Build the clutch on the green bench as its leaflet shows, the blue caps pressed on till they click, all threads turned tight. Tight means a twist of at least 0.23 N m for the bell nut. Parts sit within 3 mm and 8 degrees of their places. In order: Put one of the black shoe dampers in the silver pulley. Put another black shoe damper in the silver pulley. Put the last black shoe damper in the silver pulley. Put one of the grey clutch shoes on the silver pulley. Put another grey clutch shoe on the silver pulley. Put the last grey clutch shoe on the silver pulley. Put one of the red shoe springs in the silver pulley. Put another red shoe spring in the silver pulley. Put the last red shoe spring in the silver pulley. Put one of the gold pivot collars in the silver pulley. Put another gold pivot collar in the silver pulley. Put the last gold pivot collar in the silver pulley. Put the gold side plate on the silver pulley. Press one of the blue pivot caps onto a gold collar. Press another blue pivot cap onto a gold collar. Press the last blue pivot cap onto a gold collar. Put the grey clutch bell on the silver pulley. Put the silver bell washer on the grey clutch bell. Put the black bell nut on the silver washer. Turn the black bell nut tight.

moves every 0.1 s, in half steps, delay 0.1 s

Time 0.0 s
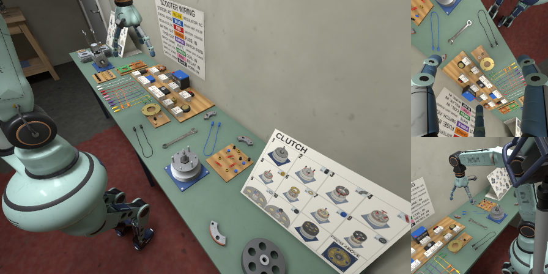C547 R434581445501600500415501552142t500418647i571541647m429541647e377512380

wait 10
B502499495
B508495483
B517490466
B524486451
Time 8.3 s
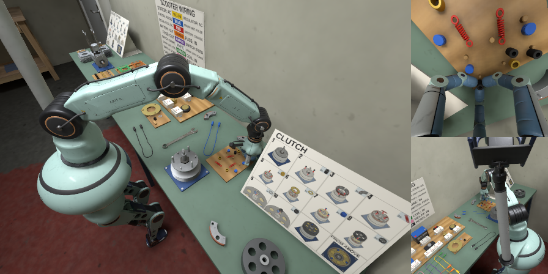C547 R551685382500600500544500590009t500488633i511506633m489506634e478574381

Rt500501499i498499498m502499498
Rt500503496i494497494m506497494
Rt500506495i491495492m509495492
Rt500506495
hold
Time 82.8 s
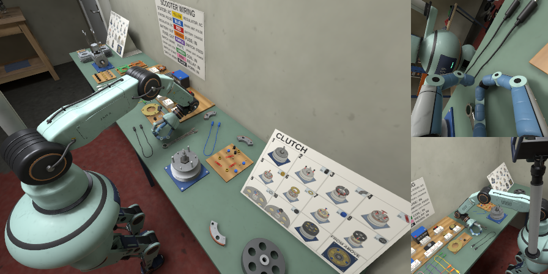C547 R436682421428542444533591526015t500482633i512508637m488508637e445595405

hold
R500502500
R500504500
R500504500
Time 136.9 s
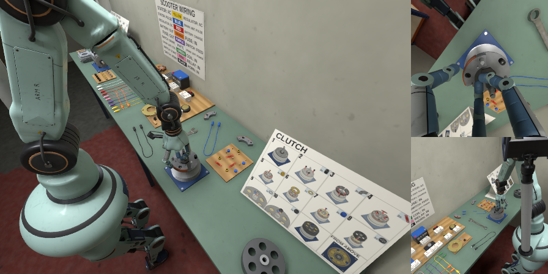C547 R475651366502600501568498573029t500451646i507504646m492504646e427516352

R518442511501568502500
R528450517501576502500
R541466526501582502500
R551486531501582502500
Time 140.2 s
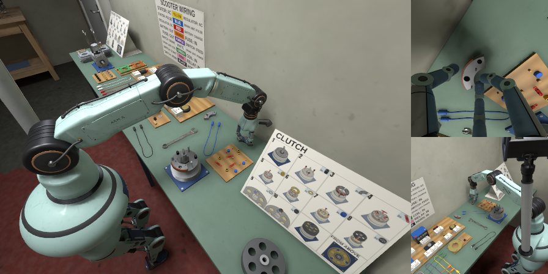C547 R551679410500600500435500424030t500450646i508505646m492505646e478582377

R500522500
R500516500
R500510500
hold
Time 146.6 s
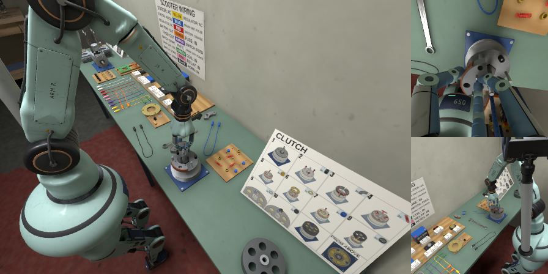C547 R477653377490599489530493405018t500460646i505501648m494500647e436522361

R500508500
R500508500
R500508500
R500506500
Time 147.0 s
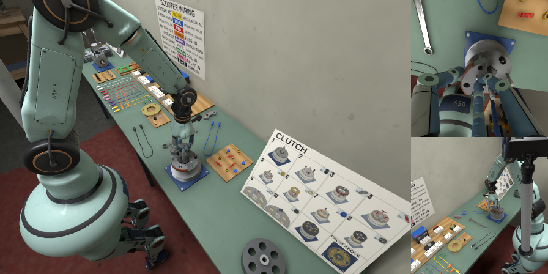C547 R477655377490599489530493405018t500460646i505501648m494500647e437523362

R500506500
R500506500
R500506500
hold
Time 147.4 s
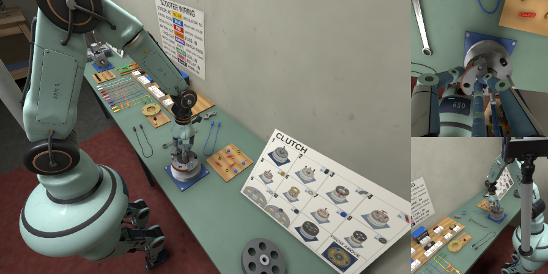C547 R477657377490599489530493405018t500460646i505501648m494500647e439523363

R500502500
R500502500
R500502500
R500504500
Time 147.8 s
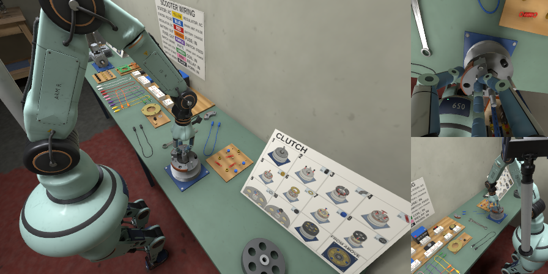C547 R477658377490599489530493405018t500460646i505501648m494500647e439524363

R500506500
R500508500
R500508500
R500508500
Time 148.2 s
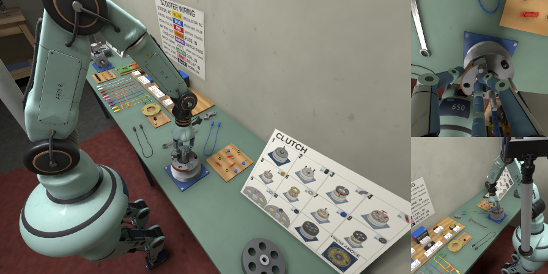C547 R477660377490599489530493405018t500460646i505501648m494500647e440525363

R500508500
R500506500
hold
hold
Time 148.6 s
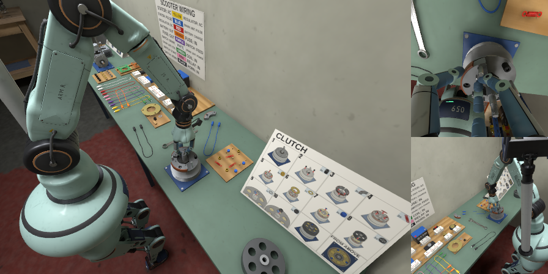C547 R477661377490599489530493405018t500460646i505501647m494500647e441525364

R500500500t500491500i501503500m500503500
Rt500489501i502503500m498504500
Rt500488501
Rt500490500i502503500m498503500
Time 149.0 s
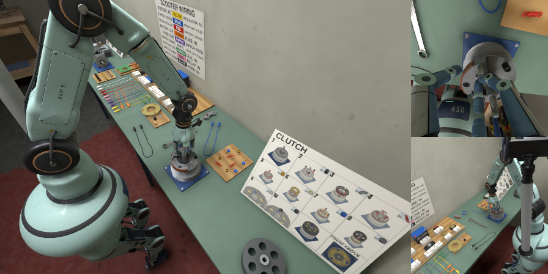C547 R477661377490599489530493405027t500451647i506502647m492503648e441525364

Rt500497499i502504500m498502500
Rt500501499m499501499
Ri502504500m500501499
Rt500502500i502503500m501500499
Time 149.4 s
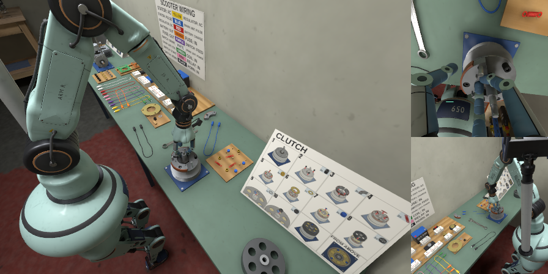C547 R477661377490599489530493405032t500448646i507505647m491505647e441525364

Ri503502500
Ri502500500
Ri501498500
Ri500498500
Ri499497500
R500492500i499499500
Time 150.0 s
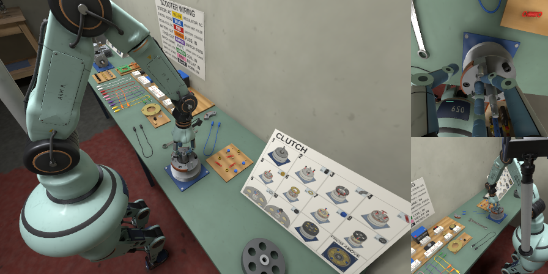C547 R477661377490599489530493405032t500449646i509505646m491505647e441525364

R500482500
R498468501
R498458501
R500462500
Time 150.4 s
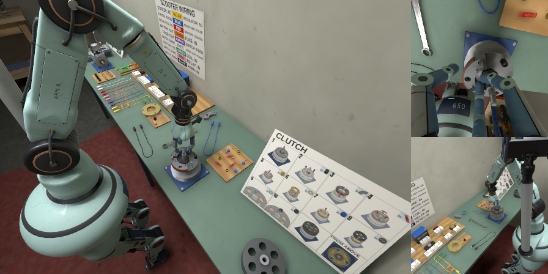C547 R477655377491599489530493405031t500449646i508505646m491505647e437522362

R500474500
hold
hold
R500500500
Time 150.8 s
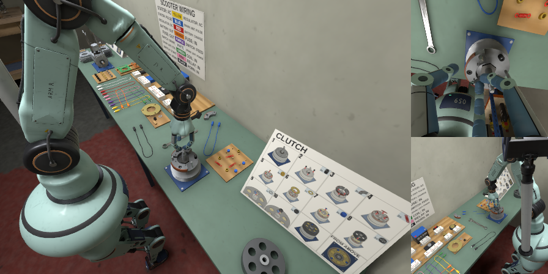C547 R477652377490599489530493405031t500449646i508505646m491505647e435521361

hold
Ri501501500
Rt500496502i509506504m491505504
Rt500485503i528516507m472516507
Rt500476502i545526505m454527505
Rt500475499i547527500m454527499
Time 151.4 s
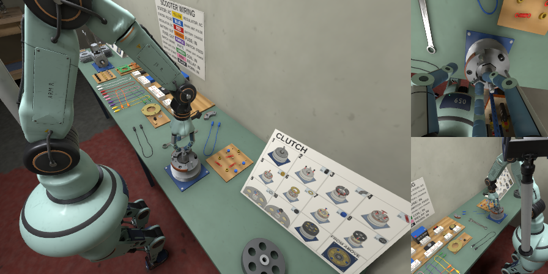C547 R477651377490599489530493405060t500440649i524514652m476513652e435521360

Ri534520496m465520495
Rt500492498i524514493m476514493
hold
Rt500498499m493504497
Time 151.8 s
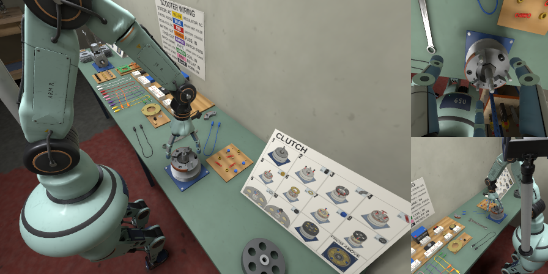C547 R477651377490599489530493405140t500419647i566538649m433539649e435521360

hold
R500498500t500505500i496497499m505497499
R502492499t500513500i490494500m510494500
R502484499500498500500
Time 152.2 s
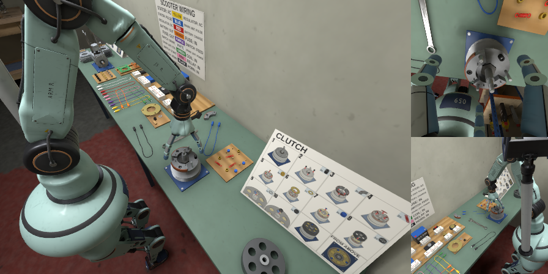C547 R477651377490599489530493405141t500421647i568539647m432539647e434521360

R500474500502486501500t500510499i491495499m509495499
R499468502503472503500t500506500i491495500m509495500
R503464510505460503500t500505500i490495500m509495500
R506464519507450504500t500505500i490494500m510494500
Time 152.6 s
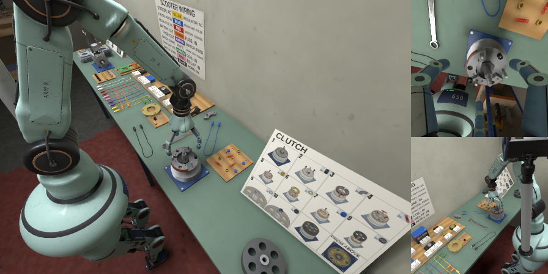C547 R477645377491599490544495410114t500434647i556532647m444532647e430518358

R510474533507438504500t500506500i490494500m510494500
R516488547508428506500t500507500i490494500m510494500
R521510565508424506500t500508500i490494500m510494500
R524526576509424504500t500508500i490494496m510494496
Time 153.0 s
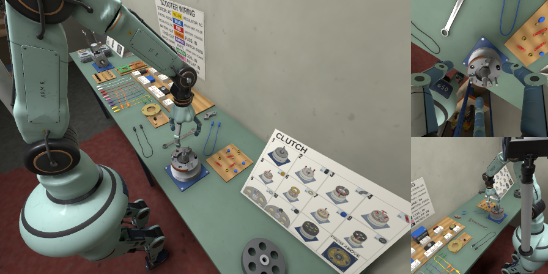C547 R480641386492599491581501442091t500441647i544525647m456525647e431519361

R526534580509422504500t500509500i490494492m510494492
R527536584509422504500t500509500i489494488m510494489
R528536581509424504500t500509498i491495489m509495489
R528536581509424502500t500512492i496498494m504498494
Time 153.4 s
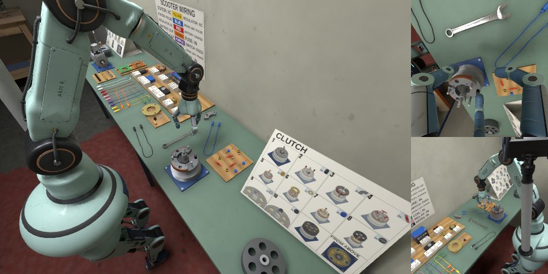C547 R486648404493600493600506498063t500452647i531518637m469518638e440528372

R526536582509422502500t500512489i497499497m503498496
R526534580509422502500t500512488
R526536582509422502500t500508498i496497498m504498498
R526536582508424500500t500498503i499499500m501500500
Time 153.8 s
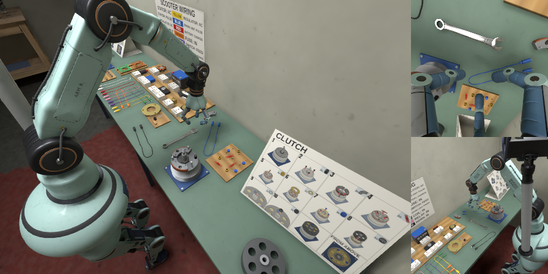C547 R492656422495600495583507555047t500467635i527516633m473515632e446538383

R526536582506424500500t500500499
R526534580506424500500t500501495
R526536582508422500500t500504497i495497498m505497498
R526536582508422498500t500500499i501501500m499500500
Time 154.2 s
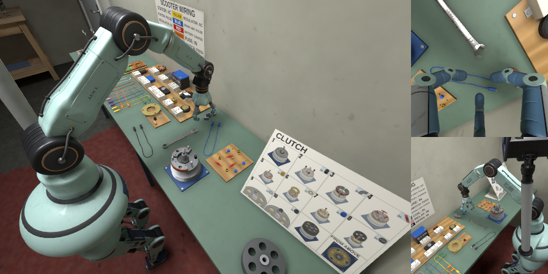C547 R498664440496600496539505592045t500468634i526515633m474515633e451552394

R526536582506422498500t500501499i501501500
R526534580506424498500
R524530568506434498500
R519526559505442496500
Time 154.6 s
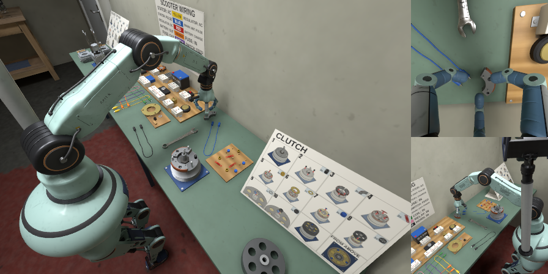C547 R504672458498600498482501598044t500470633i526515632m474515632e454569403

R514524546503454497500
R511520532501466498500
R507518517502478499500
R502514506502488499500
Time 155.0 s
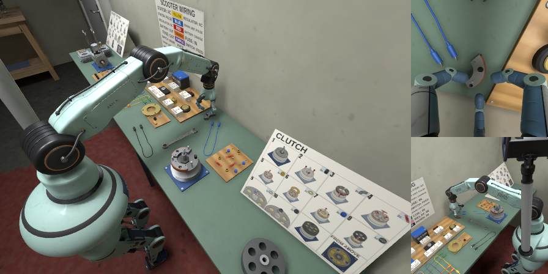C547 R507677467500600499452501588045t500470632i526515632m473515632e455580407

R500508500
hold
hold
hold
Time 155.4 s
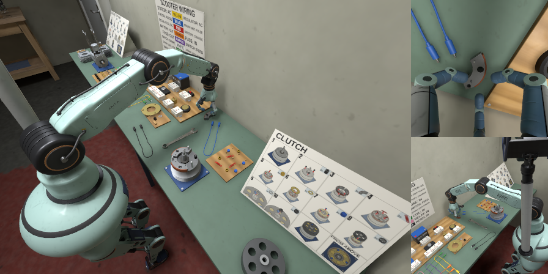C547 R507678467500600500449500586045t500470632i526515632m473515632e455580407

hold
R500500500500498500500
R500502500500494500500
R500504500502490499500
R500506500502486499500
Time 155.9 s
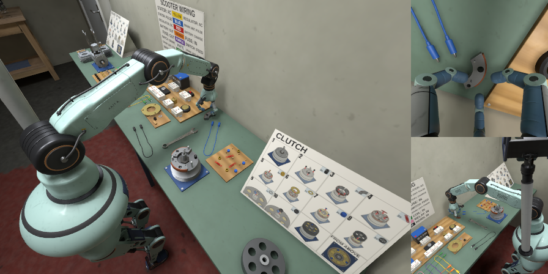C547 R507678467500600500446500584045t500470632i526515632m473515632e455580407

R499506498500486500500
R498508499500488500500
R498514499500492500500
R498522499
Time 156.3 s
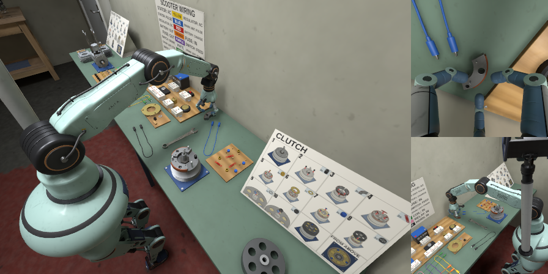C547 R507680467500600501438500579045t500470632i526515632m473515632e455581407

R500526500
R500524500
R500520500
R500514500
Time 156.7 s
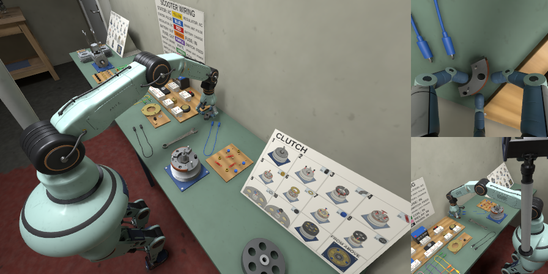C547 R506685467500600500438500578045t500470632i526515632m473515632e456584407

R500508500
hold
hold
Rt500503500i496497500m504498500
hold
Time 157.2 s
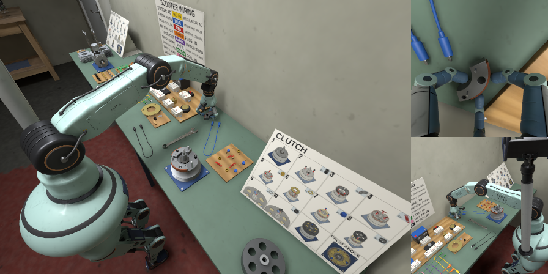C547 R506687467500600500438500578044t500470632i525515632m474515632e456585408

Rt500506500m504498500
Rt500505500i496498500m504498500
Rt500504500i499500500m499500500
Rt500498500m501500500
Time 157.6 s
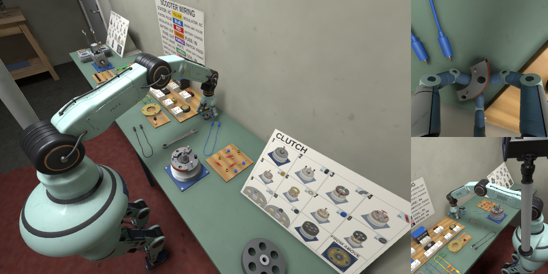C547 R506687467500600500438500578035t500476633i522513633m477514633e456585408

Rt500500499i497498498m504498498
Rt500503498i493495496m508495496
Rt500506497i491494495m509494495
hold
Rt500507497m506495497
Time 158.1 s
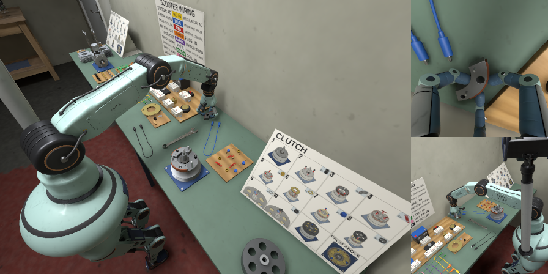C547 R506687467500600500438500578031t500475632i519512631m481513631e456585408

R500494500
R500486500i495494497
R492484494m504495497
R480488487
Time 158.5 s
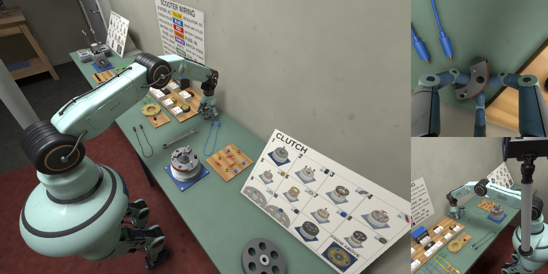C547 R506685467500600500438500578030t500475633i517512631m482512631e455582407

R463490480
R447494470t500508496i496493497m503494498
R434496459
R423498450
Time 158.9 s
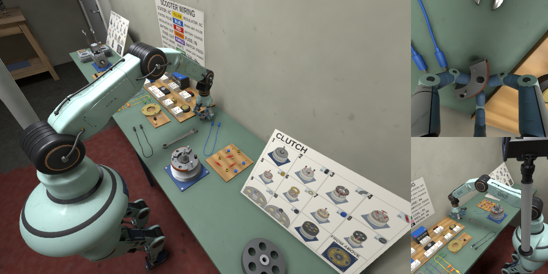C547 R497684461500600501438500578029t500475633i517512632m482512632e451569405

R415498446498498501500i497492496
R414498448
R414500448
R416500449
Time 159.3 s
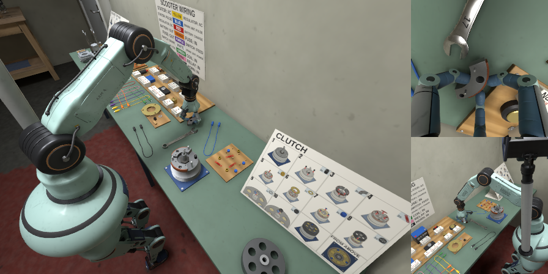C547 R478684450500600501437500578029t500474633i517512632m482512632e444554402

R424498454498500501500
R434498459t500508495i498492497m501494498
R451502468
R467508479
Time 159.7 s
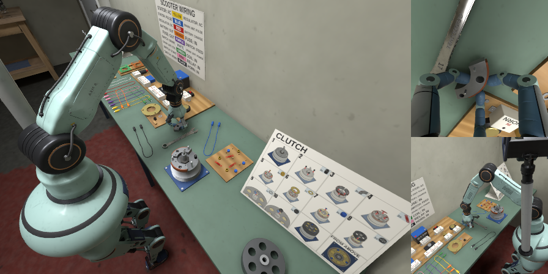C547 R462684440500600500437500578029t500474633i517512632m482512632e438547400

R482512489
R493514496
hold
R500504500
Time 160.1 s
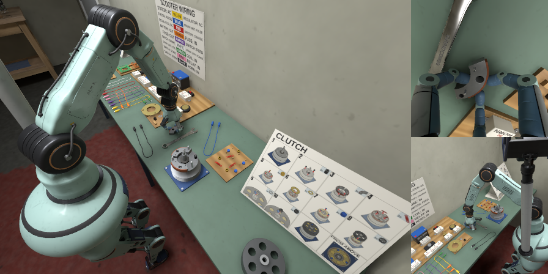C547 R459686438500600500437500578030t500473633i518511632m482511631e438548401

hold
hold
R500498500t500509495i499493497m500495499
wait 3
R500502500t500506497i499496498m500497499
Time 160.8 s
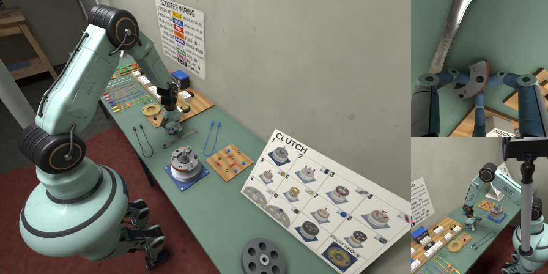C547 R459686438500600500437500578030t500473633i518511632m482511632e438548401

R500504500t500501500i500499500m500499500
R500504500t500498500i502501500m498501500
Rt500496500i503502500m497502500
hold
Rm498501500
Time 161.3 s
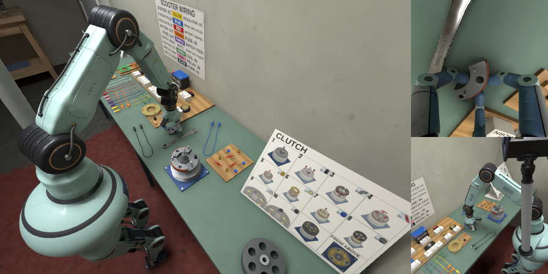C547 R459687438500600500437500578034t500471633i520512631m480512631e438548401

Rt500501500i503501501m497501501
Rt500502500i503501501
R500498500
R500492500t500502500
R500482500
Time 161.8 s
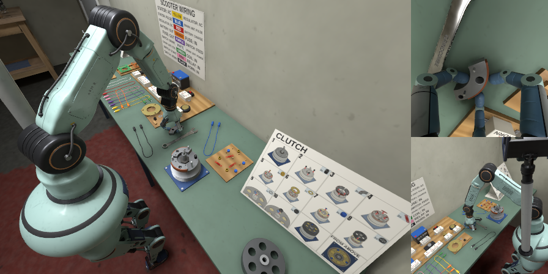C547 R459687438500600500437500578039t500471633i523514632m477513632e438548401

R500468500m499500500
R500452500
R500436500
R500428500
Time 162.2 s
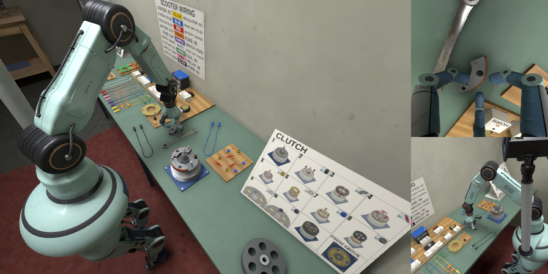C547 R459678438500600500437500578038t500473633i523514632m477513632e435541396

R500426500
R500430500
R500442500
R500458500
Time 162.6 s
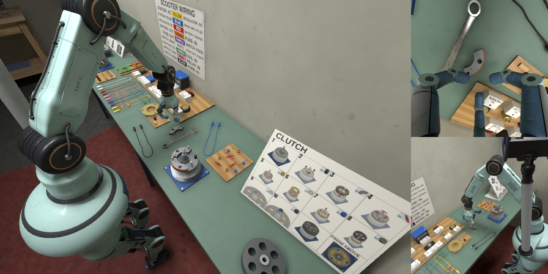C547 R459662438500600500437500578038t500473633i523514632m476514632e430532389

R500472500
R498484501
hold
hold
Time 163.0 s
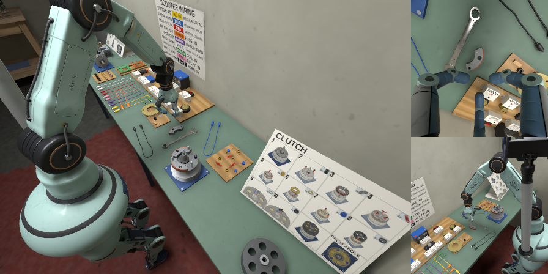C547 R459657438500600500437500578038t500473633i523514632m476514632e429530387

hold
Rt500499501i502500501m499501501
Rt500490509i510505509m491505509
Rt500471515i526515516m474515516
Rt500457513i539523513m460523513
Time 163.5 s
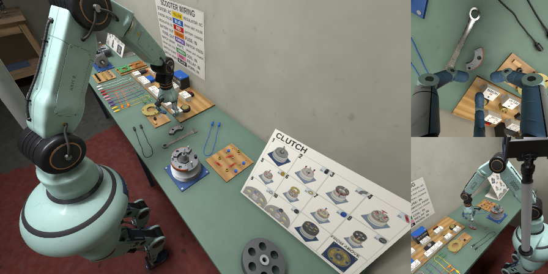C547 R459657438500600500437500578060t500462642i533519641m467519641e429530387

Rt500461506i537522506m463522506
Rt500474499i524514499m476514499
Rt500486498i511506498m489506498
Ri504502499m496502499
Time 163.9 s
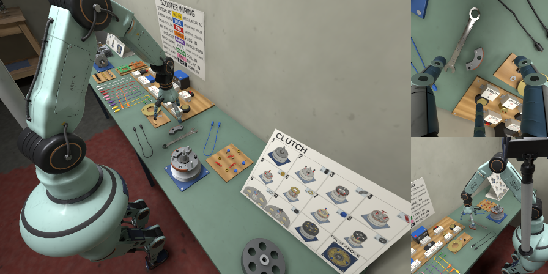C547 R459657438500600500437500578142t500421647i569540647m431540647e429530387

Rt500496499
hold
Rt500500499i500500499m501499500
Rt500505502i489494504m511494504
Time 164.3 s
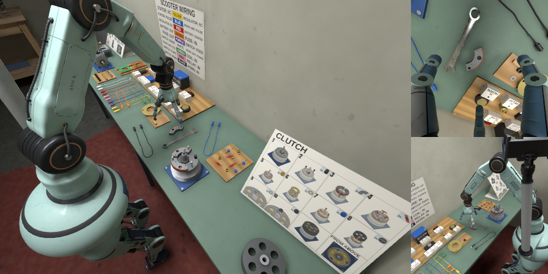C547 R459657438500600500437500578142t500418646i571541647m429541647e429530387

hold
Rt500505502i489494504m511494504
Ri489494503m511494503
Rt500501500i489493503m511494503
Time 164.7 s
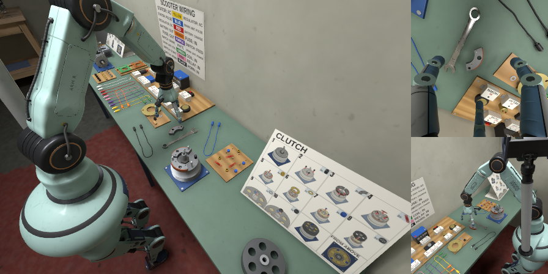C547 R459657438500600500437500578125t500424648i559534651m442534651e429530387

Rt500501500i489493502m511494502
Rt500502500i489493501m511493501
Rt500503500i489494501m511493501
Rt500503500i489494500m511493500
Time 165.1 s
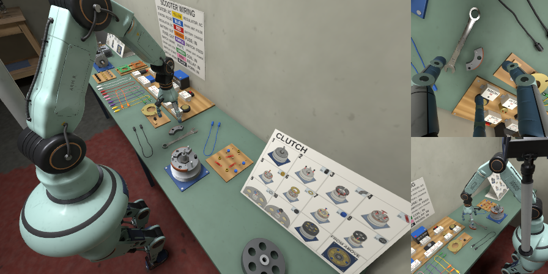C547 R459657438500600500437500578103t500426649i546526653m455526653e429530387

Rt500504500i489494500m511494500
Rt500505500i489494499m511494499
Rt500505500i489494499m511494499
R502500499500502500500t500506500i489494498m511494498
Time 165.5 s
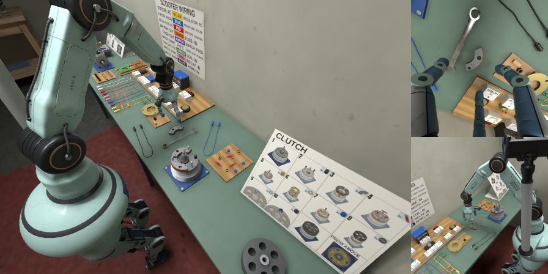C547 R459657438500600500437500578080t500432649i533519653m467519653e429530387

R502500499500506500500t500507500i489494498m511494498
R500502500500514500500t500508500i490494498m510494498
R502506499500524500500t500508500i491494498m509494498
R501508498500536500500t500507499i491495497m509495497
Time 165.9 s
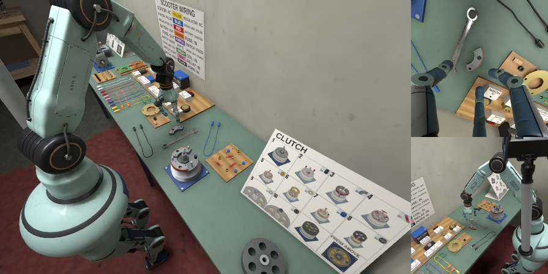C547 R459658438500600500446500584056t500440649i521512650m479512650e429531387

R501510498500548500500t500506498i491495497m509495497
R503512497500558500500t500506499i492495498m508495498
R505514496500566500500t500505499i493496498m507496498
R503514495500574500500
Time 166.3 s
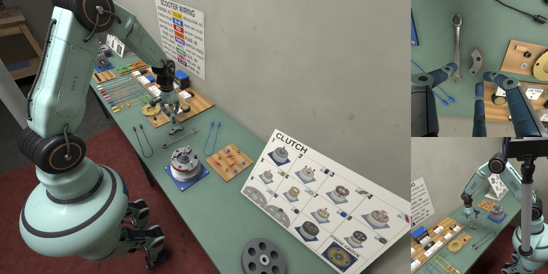C547 R460660437500600500486500599036t500448647i512507648m489506648e431532388

R503516495500578500500i497498499
R505516496500576500500
R505516496500578500500
R503514495500578500500
